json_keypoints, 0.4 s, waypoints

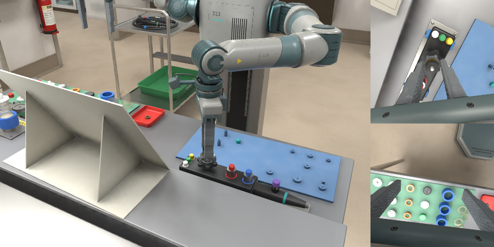R 344 -496 1131, 0 0 -100, 0 100 0, 128. L 739 169 978, 0 0 -100, -85 -53 0, 35. Base. Camera 1447 462 1520, -76 -39 -52, -45 89 -1
{"right": {"points": [344.3, -495.9, 1250.9, 344.1, -569.7, 1130.8, 344.1, -421.7, 1131.0]}, "left": {"points": [739.6, 168.7, 1098.3, 716.2, 154.3, 978.3, 762.6, 183.3, 978.3]}, "base": [0.0, 0.0, 0.000]}

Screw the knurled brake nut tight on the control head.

{"right": {"points": [344.2, -496.0, 1250.8, 344.1, -569.9, 1130.7, 344.1, -421.9, 1130.8]}, "left": {"points": [739.9, 168.4, 1098.3, 730.7, 163.9, 978.3, 748.2, 173.5, 978.3]}, "base": [-0.1, 0.1, 0.000]}
